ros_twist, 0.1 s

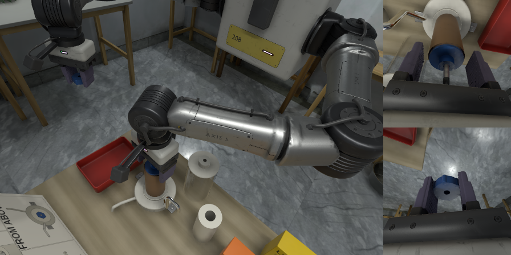R 573 -236 223, 0 0 -100, 50 -87 0, 35. L 575 63 142, 0 0 -100, 0 -100 0, 69. Camera 761 278 581, -57 -39 -72, -66 74 12

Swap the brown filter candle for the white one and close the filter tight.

right_twist: {linear: {x: 0.000, y: 0.000, z: 0.000}, angular: {x: 0.00, y: 0.00, z: 0.00}}
right_gripper: {position: 0.000}
left_twist: {linear: {x: -0.003, y: -0.002, z: -0.006}, angular: {x: 0.00, y: 0.00, z: 0.00}}
left_gripper: {position: 0.032}
